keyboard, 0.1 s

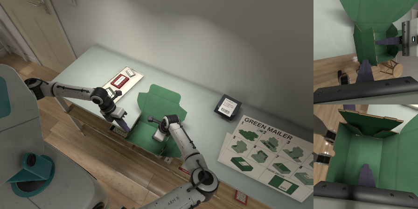R 2 958 431, -29 95 15, 44 -1 90, 0. L -146 877 434, 38 91 -18, 81 -42 -40, 0. Base. Camera 1776, 1 83 56, 100 -2 0

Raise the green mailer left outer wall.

-
